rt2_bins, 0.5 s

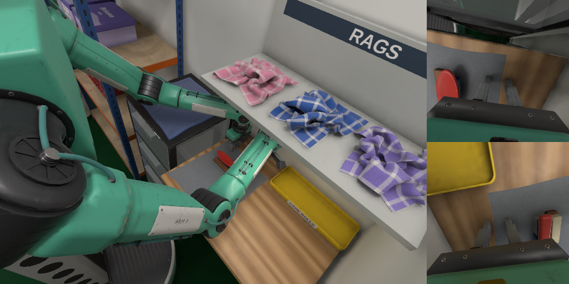R 664 -95 813, 0 0 -100, -98 -19 0, 31. L 642 44 813, -1 0 -100, 98 19 -1, 31. Base. Camera 188 -430 1575, 38 54 -76, 87 -48 9

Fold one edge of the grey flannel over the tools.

0 124 127 127 128 128 128 224 124 127 130 129 128 127 224 128 128 128
